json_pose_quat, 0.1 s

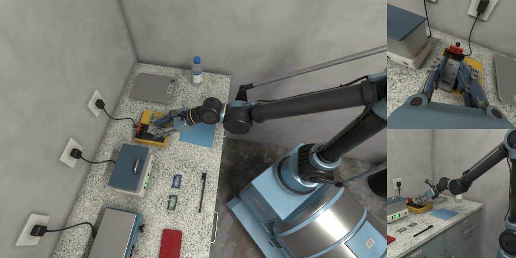R 747 476 91, 49 67 -55, 81 -59 0, 39. Camera 333 595 843, 38 -28 -88, -57 -82 1
{"arm": {"position": [0.747, 0.476, 0.091], "rotation": [0.214, -0.785, -0.401, -0.421], "gripper": 0.039}}

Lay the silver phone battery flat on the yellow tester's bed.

{"arm": {"position": [0.756, 0.491, 0.076], "rotation": [0.219, -0.783, -0.405, -0.419], "gripper": 0.028}}
